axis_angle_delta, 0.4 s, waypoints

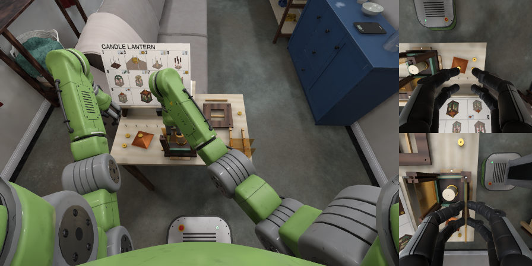R 476 97 1046, -1 0 -100, -100 -1 1, 0, tips 19 -6 146, 18 8 146, -18 7 146, -18 -7 145. L 493 349 1097, 0 0 -100, 5 100 0, 21, tips 18 19 147, 18 -18 146, -18 -19 147, -18 19 147. Base. Camera 101 2 1666, 50 0 -87, 0 -100 0

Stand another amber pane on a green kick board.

right position: 0.0 -0.1 -5.4; rotation: 0.84 -0.53 0.09 0.2; thumb: 0.0 1.5 -0.8; index: 0.0 -2.2 -1.1; middle: 0.0 -1.8 -0.9; ring: 0.0 1.8 -0.9
left position: 0.0 0.0 0.0; rotation: 0.99 0.12 -0.05 0.1; gripper: 2.1; thumb: 0.0 0.0 -0.1; index: 0.0 0.0 0.0; middle: 0.0 0.0 0.0; ring: 0.0 0.0 0.1
base: 0.0 0.0 0.0
